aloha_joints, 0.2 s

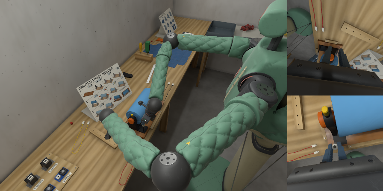R joints 90 -1 -113 101 -116 74 -69, 622 269 125, 35 0 -94, -1 -100 0, 16. L joints 104 68 -124 104 -71 58 116, 714 436 186, 0 -34 -94, 100 0 0, 23. Torso joints 846. Base. Camera 272 1005 1098, 32 -67 -67, -90 -43 -1
[1.816, 1.190, -2.159, 1.816, -1.239, 1.021, 2.018, 0.21, 1.565, -0.026, -1.965, 1.760, -2.023, 1.289, -1.210, 0.15, 0.846, 0.000, 0.000, 0.000]

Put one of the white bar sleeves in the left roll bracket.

[1.816, 1.190, -2.159, 1.817, -1.240, 1.021, 2.018, 0.21, 1.556, -0.028, -1.972, 1.753, -2.032, 1.283, -1.208, 0.10, 0.846, 0.000, 0.000, 0.000]
